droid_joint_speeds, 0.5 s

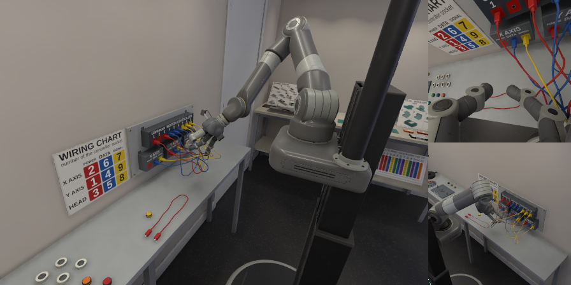R joints 70 49 55 144 -3 -24 83, 534 14 1077, 63 37 -68, -3 -87 -50, 21, tips 0 -23 176, 30 125 157, 0 21 178, -30 124 158. Torso joints 951. Base. Camera 68 831 1523, 36 -84 -41, -91 -42 6

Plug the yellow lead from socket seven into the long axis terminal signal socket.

[0.01, -0.07, 0.09, -0.12, 0.01, 0.16, 0.01, 0.86, 0.000, 0.000, 0.000, 0.000, 0.000, 0.000, 0.000, 0.000, 0.000, 0.000, 0.004, -0.006, 0.000, 0.000, 0.000, 0.000]
